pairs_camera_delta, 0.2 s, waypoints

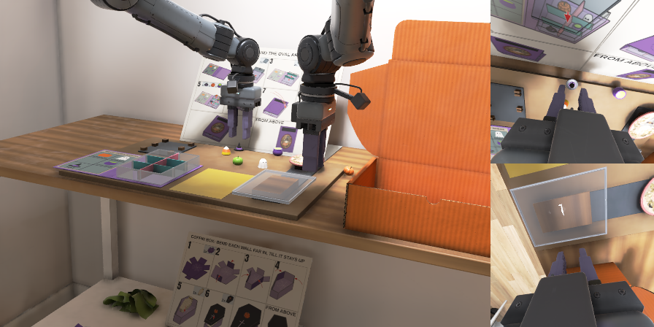R 132 -2 1068, -3 96 28, 41 -24 88, 28. L -15 -79 1425, -3 96 28, 91 14 -39, 28. Base. Camera 376, 3 -96 -28

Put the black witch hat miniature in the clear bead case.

R: position x=+0 y=+0 z=+0 | L: position x=+0 y=+12 z=+4 rotation rx=+0.1 ry=+0.0 rz=+0.0
